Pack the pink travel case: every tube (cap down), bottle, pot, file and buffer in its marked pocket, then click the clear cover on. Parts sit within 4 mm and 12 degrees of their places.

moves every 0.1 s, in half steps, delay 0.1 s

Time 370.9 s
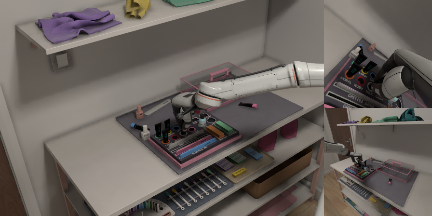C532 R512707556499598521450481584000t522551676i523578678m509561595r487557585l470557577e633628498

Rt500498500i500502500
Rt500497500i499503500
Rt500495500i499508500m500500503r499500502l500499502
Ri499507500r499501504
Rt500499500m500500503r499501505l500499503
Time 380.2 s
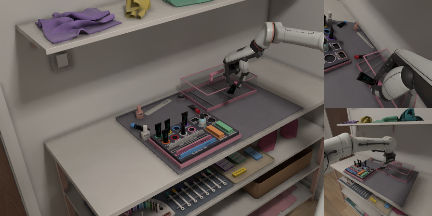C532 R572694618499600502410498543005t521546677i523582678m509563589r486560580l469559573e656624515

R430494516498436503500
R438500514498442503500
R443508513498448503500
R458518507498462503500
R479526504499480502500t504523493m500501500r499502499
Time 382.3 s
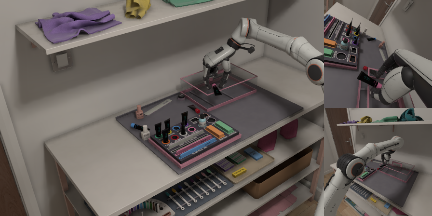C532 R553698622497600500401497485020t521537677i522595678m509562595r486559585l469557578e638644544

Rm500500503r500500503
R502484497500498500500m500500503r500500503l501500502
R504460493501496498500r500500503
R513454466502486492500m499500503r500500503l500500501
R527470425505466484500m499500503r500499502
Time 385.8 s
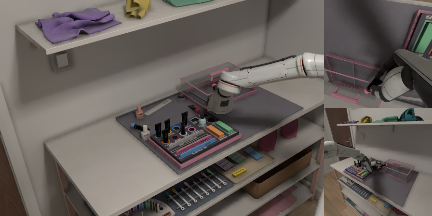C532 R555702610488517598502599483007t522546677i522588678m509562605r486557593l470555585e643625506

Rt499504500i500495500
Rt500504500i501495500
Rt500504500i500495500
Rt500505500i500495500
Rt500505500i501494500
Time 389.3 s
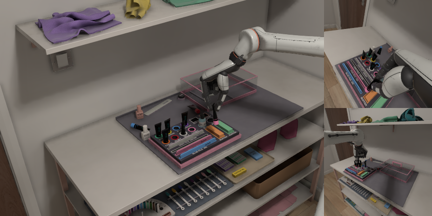C532 R541685553496597477414508550000t521554676i523577678m509564589r486561580l469559572e660620498

R460528532512546512500
R462526528512544512500
R462526528513542510500
R464524525511538509500
R476516516509524505500
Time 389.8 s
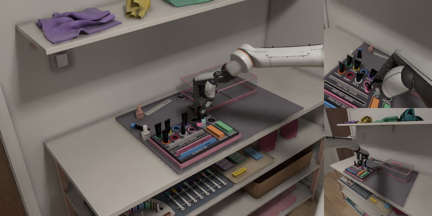C532 R529693563479597491442495581000t521554676i523577678m509564589r486561580l469559572e656621498

hold
R500498500
R503498499502500501500
hold
R502500501
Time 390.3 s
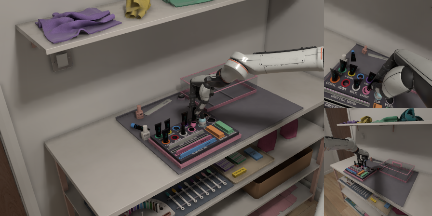C532 R526695565476597497451491587000t521554676i523577678m509564589r486561580l469559572e654621498

R499508502501500503500
R499516502502500504500
R499520502504502505500
R497518501503502507500
R500514500
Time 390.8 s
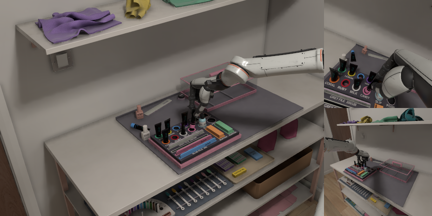C532 R525698566474597498452488587000t521554676i523577678m509564589r486561580l469559572e654621498

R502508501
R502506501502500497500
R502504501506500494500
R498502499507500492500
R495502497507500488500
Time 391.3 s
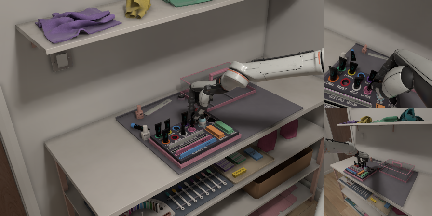C532 R524701566475597501452487586000t521554676i523577678m509564589r486561580l469559572e653621498

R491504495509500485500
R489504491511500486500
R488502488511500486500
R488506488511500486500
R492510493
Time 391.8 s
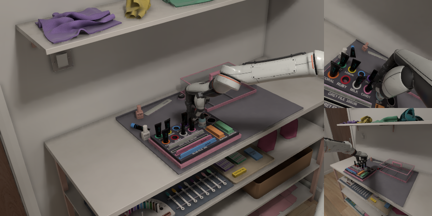C532 R522702565487599509450485585000t521557675i523575678m509564589r486561580l469559572e647623499

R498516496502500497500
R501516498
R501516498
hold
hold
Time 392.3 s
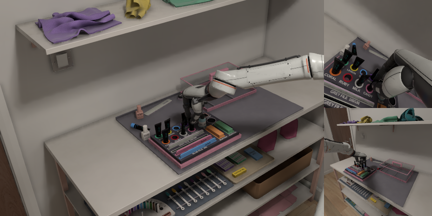C532 R521705564491599513449485585000t521556676i523577678m509564589r486561580l469559572e644624499

hold
R503504502t502507498i501493497
Rt500501500i500500501
Rt500499500i500501500
R503504499t500498500i500501500
Rt500498500i500501499
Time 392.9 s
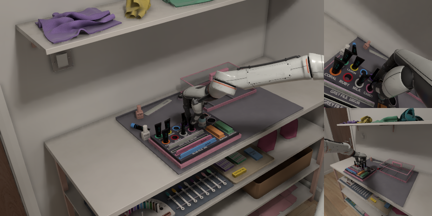C532 R521705564491599513449485585000t521555676i523580679m509564589r486561580l469559572e644624499

Rt501498500i500502500
Rt500497499i499503499
Rt500497500
Rt500498500i499503500m500497504r500497504l501498503
Rt500499501m500499505r500496505l501496505
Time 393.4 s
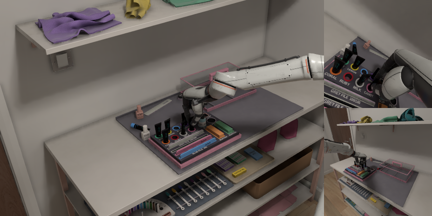C532 R521706564491599512449485585001t521551676i523582678m509564589r486561580l469559572e644624499

Rm500498510r500498509l501497507
Rm499501507r500499505
R502484501m499500504r500500503
R503462499m500500503r500500503l500500502
R503448499m500500503r500500503l500500502
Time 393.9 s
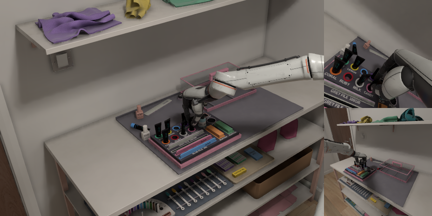C532 R521705564491599512449485585002t521550677i522584678m509563599r486557588l470556580e644624499

R503452499m500500503r500500503l501500502
R502466501m500500503r500500503l501500503
Rm500500503
R502496501
R503498499m500500502l500500501
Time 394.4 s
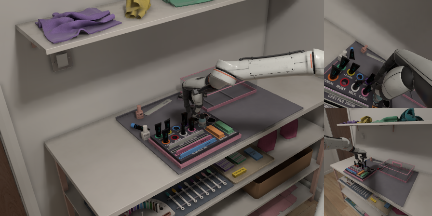C532 R521695564491599512449485585002t521550676i522584678m509562604r486557593l470555584e645623499

hold
hold
R486500489497476498500t501497500i500502500
R468502476496454495500t500495500i499504500
R463512473498448496500
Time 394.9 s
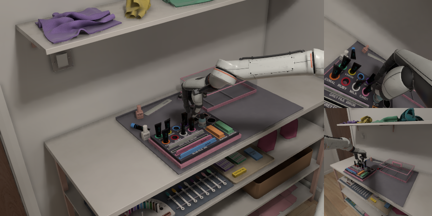C532 R520696563491599511443486581003t521549677i522584678m509562606r486557593l470555585e645623499

R466526475498452496500i500503500
R479534485498468499500
R494534494
R503520499
hold
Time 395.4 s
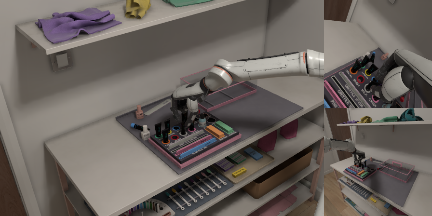C532 R513703557493600507419490558009t521545676i522588678m509562606r486557593l470555585e642624501

hold
hold
hold
Rt500505500i500495500
hold
Rt500505500i500494500
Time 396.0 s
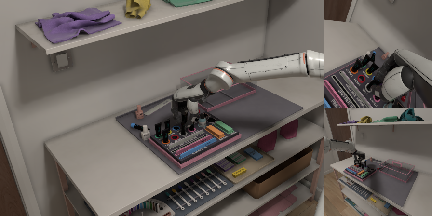C532 R513704557492599506419490558005t521547677i522586678m509562606r486557593l470555585e642624501

Rt500504500i500494500
Rt500504500i501494500
Rt500504500i501494500
Rt500504500i501494500
Rt500504500i500497500
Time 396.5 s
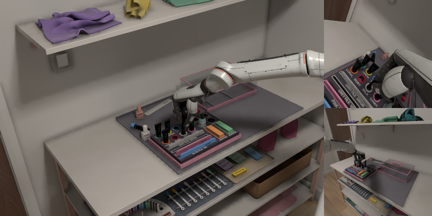C532 R513704557492599506419490558000t521553677i523577679m509562606r486557593l470555585e642624501

Rt501504498i501494497m500500499l500500499
Rt501510496i502489495m500499495r500500496l501501496
Rt502515495i503484494
Ri502485495m500500495r500500496l501501496
Rm500500495r500500496l501501497
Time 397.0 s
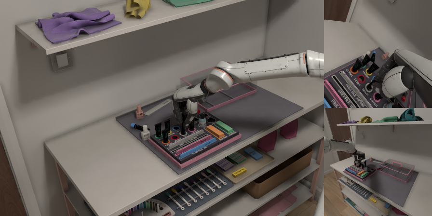C532 R513704557492599506419490558000t521555676i524575678m509561601r486557590l470556581e642624501

Rr500500496l501501497
Rm500500496r500501496l500501497
Rm500500496r500501496l500501497
hold
Rm500500496r499501496l500501497
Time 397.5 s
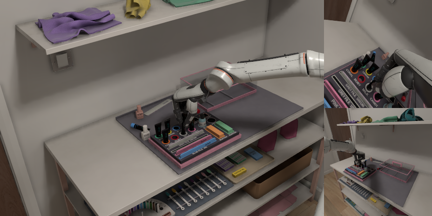C532 R513704557492599506419490558000t521555676i523575678m509562594r486558584l470558576e642624501

hold
Rm500501497r499501497l500501497
hold
Rm500502498r500502499
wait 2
R503498499500516500500
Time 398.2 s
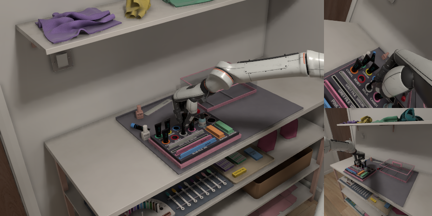C532 R513704557492599506419490558000t521555676i523575678m509564589r486560580l469559572e642624501

R503498499500532500500
R502498497500540500500
R501498498500540500500
R501498498500538500500
R503498499501532498500
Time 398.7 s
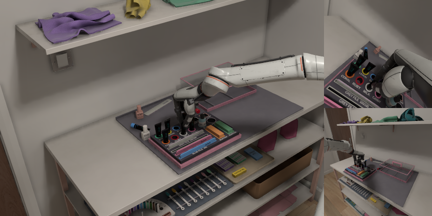C532 R513704557493599508440490580000t521555676i523575678m509564589r486560580l469559572e639625500

R503500499501520498500
hold
R501498498
hold
R503498499
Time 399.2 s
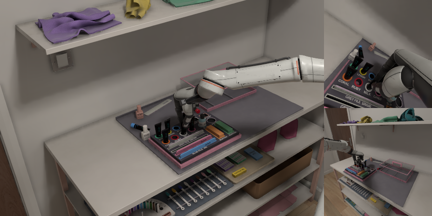C532 R513704557495599509451490586000t521555676i523575678m509564589r486560580l469559572e636627500

hold
hold
hold
R504500500
hold
hold
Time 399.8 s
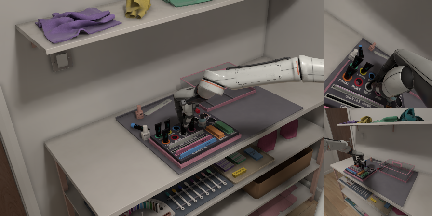C532 R513704557495599509450489586000t521555676i523575678m509564589r486560580l469559572e636626500

hold
Rt501507498i501493498
Rt500499500i500499500
Ri500501500
Rt500498500i500501500
Rt500498500i500502500
Rt500498500i499503500
Rt500494500i499509499m500497504r500499502l501498504
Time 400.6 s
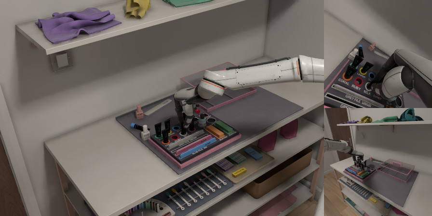C532 R513704557495599509451490586000t521552677i523578679m509564589r486560580l469559572e636626500

Rt500495500i499507499m500499505r500497509l500498505
Rt500498500m500499511l501497508
Rm500501507r500499504l501498506
Rm500500504r500500503l500500504
Rm499500503r500500503l500500503
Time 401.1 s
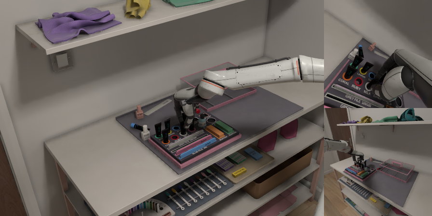C532 R513704557495599509451490586005t521548677i522585678m509563600r486558588l470556581e636626500

R503484499m499500503
R503462499m500500503r500500503l501500502
R502448501m500500503r500500503l501500502
R502450501
R502466501m500500502
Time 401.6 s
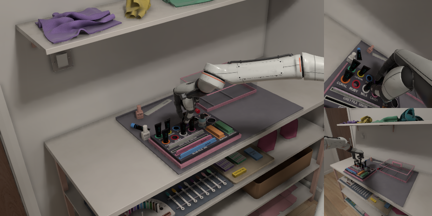C532 R513696557495599509451489586004t521548677i522585678m509562604r486557593l470556584e637626499

R503484499
hold
hold
B501501500
B507506500
B518515500
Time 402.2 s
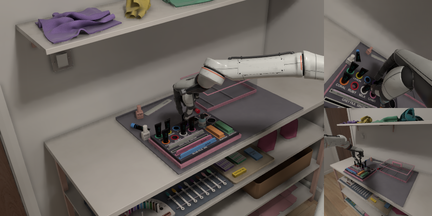C532 R513693557495599509451490586004t521548677i522585678m509562605r486557594l470556585e637626499

B530524500
B537530500
B541534500
B540533500
B534528500
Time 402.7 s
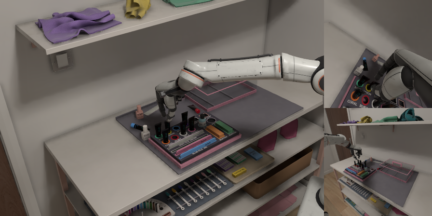C532 R493693554495599509451490586004t521548677i522585678m509562605r486557594l470556585e617626496

B523519500
B511509500
hold
hold
hold
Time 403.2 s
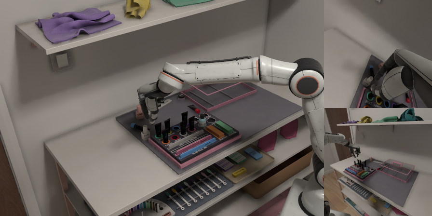C532 R479693552495599509451490586004t521548677i522585678m509562605r486557594l470556585e603626494

hold
hold
hold
R487494525497518505500t501498500i500502500
R472492551493536508500t500492500i499508500
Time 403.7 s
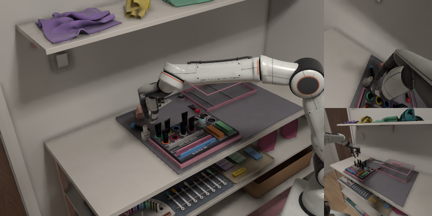C532 R479693552495599509451490586004t521548677i522585678m509562605r486557594l470556585e603626494

R462498566491548511500t500487500i499513500
R463504569492556514500t500488500i499512500
R474516566493558515500
R483530560495558516500
R492544551497558517500
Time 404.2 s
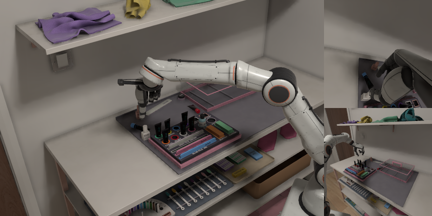C532 R470694568487599505494494600025t521534677i521598678m509562605r486557594l470556585e584638501

R499556544500556516500
R504554533502546513500
R505542522502534508500
R507522511502518504500
hold
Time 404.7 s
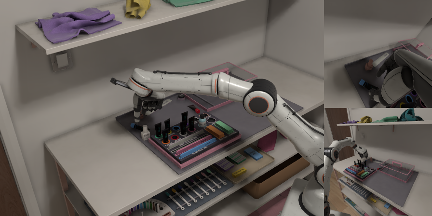C532 R468707579477597512540498592026t521533677i521599678m509562605r486557594l470556585e572649506

R503498499
R501498498500500500500
hold
hold
R483516509500498500500
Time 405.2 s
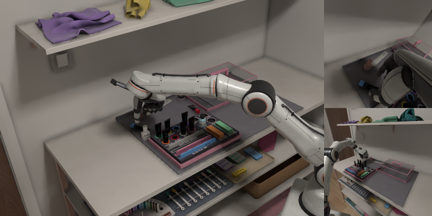C532 R469708579477596513542497591026t521533677i521599678m509562605r486557594l470556585e572650506

R465534516500494500500
R466548514
R476548509500496500500
R490542505
R499534502
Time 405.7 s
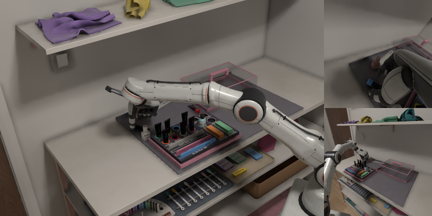C532 R462717582478597512539497592026t521533677i521599678m509562605r486557594l470556585e566658508

R503518499
hold
hold
R502502501t500505500i500496500
hold
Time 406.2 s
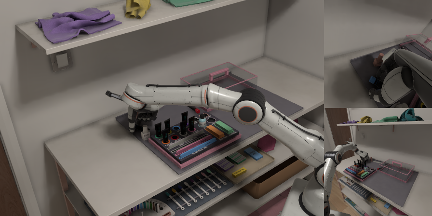C532 R461721582477597512539498592025t521534676i521599678m509562605r486557594l470556585e566658509

Ri500496500
Rt500504500i500496500
Rt500504500i500496500
Ri500496500
Rt499504500i500496500
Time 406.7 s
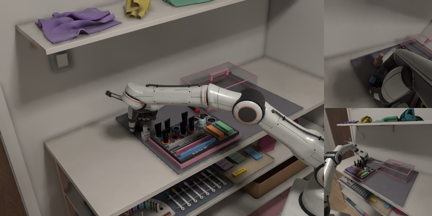C532 R461721582477597512539498592016t522540677i522593678m509562605r486557594l470556585e565659509

Rt499505500i500496500
Ri500496500
Rt499505500i500495500
Rt499505500i500495500
Rt499505500i500495500
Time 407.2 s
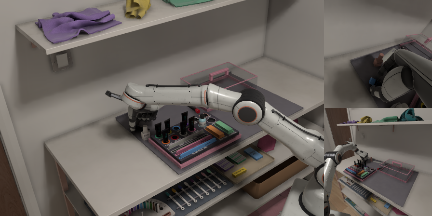C532 R461721582477597512539498592008t522545677i522586678m509562605r486557594l470556585e565659509

Rt499506499i500498500
Rt500508498i501494498m500500499r500500499l500500499
R503500499t501515495i503486495m500499495r500500496l500500496
R503484499t501520493i503480493l501500496
R508468502i503481493m500500495r500500496l501501496
